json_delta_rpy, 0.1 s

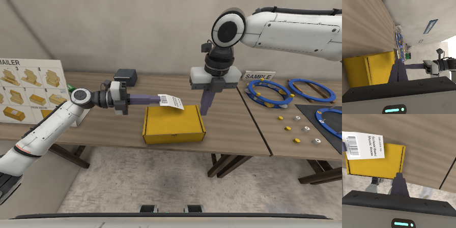R 442 -124 931, -1 -1 -100, 4 -100 1, 0. L 505 57 933, 21 -96 -20, 5 -20 98, 0. Base. Head 0 49. Camera 148 0 1252, 66 0 -75, 0 -100 0

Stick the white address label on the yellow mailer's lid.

{"right": {"position": {"x": 9.3, "y": 11.0, "z": -5.7}}, "left": {"position": {"x": -12.5, "y": -9.0, "z": -2.2}, "rotation": {"roll": -0.8, "pitch": -0.3, "yaw": -2.4}}}
